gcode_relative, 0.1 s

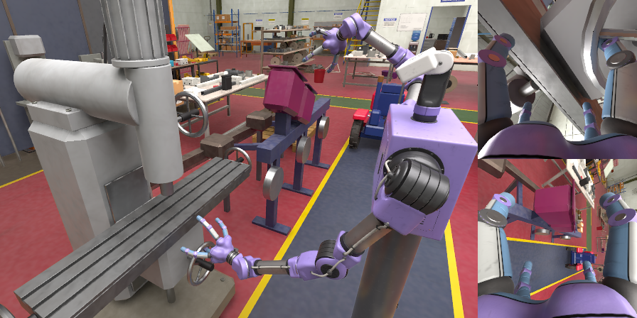R 465 -695 1534, 60 -62 -50, -57 -77 28, 195, tips 0 -110 179, 109 0 179, 0 109 179, -109 0 179. L 781 126 789, 96 -25 12, 8 -16 -98, 195, tips 0 107 180, 110 0 179, 0 -110 179, -110 0 179. Camera 178 953 1679, 39 -81 -44, -90 -43 -2

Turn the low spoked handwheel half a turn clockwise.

T2 G91 G1 X0.4 Y-10.5 Z-6.3 A2.8 B0.2 C-0.7 S195.4
T2 M100 (thumb) 0.0 1.2 -1.2
